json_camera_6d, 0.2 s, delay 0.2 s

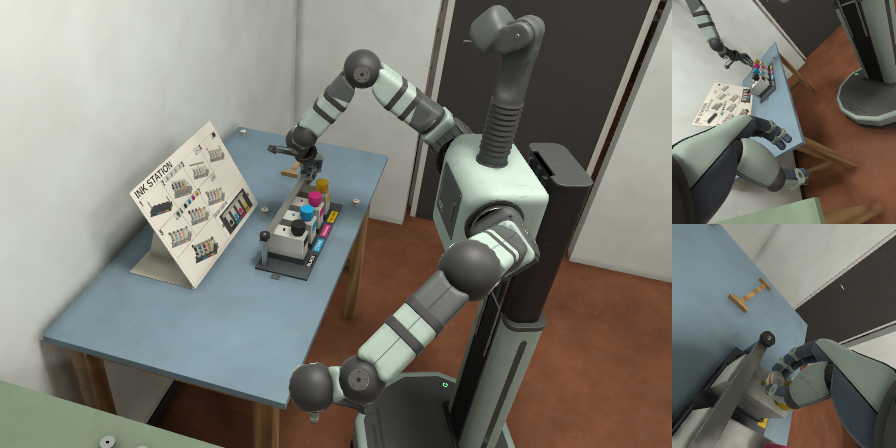R -82 -138 1713, -6 80 60, 43 -52 74, 14, tips 13 26 104, 20 53 105, 5 54 105, -8 36 47. L -41 318 1003, -7 80 59, 8 60 -80, 39, tips 13 -14 105, 20 -65 105, 5 -65 105, -8 -34 56. Base. Camera 1864, 7 -80 -59
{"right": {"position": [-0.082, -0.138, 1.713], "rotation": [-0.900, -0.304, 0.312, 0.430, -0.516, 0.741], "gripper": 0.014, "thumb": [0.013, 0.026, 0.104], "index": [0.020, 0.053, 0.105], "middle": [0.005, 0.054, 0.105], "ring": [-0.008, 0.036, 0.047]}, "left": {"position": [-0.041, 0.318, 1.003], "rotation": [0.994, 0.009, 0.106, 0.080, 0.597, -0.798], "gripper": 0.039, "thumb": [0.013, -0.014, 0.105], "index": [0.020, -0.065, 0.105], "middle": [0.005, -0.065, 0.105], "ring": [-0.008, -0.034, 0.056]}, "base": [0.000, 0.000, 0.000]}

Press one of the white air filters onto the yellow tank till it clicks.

{"right": {"position": [-0.082, -0.136, 1.716], "rotation": [-0.900, -0.304, 0.312, 0.431, -0.516, 0.741], "gripper": 0.000, "thumb": [0.013, 0.037, 0.101], "index": [0.019, 0.047, 0.103], "middle": [0.005, 0.048, 0.102], "ring": [-0.008, 0.036, 0.047]}, "left": {"position": [-0.041, 0.318, 1.003], "rotation": [0.994, 0.010, 0.106, 0.080, 0.597, -0.798], "gripper": 0.038, "thumb": [0.013, -0.014, 0.105], "index": [0.020, -0.065, 0.105], "middle": [0.005, -0.065, 0.105], "ring": [-0.008, -0.034, 0.056]}, "base": [0.000, 0.000, 0.000]}
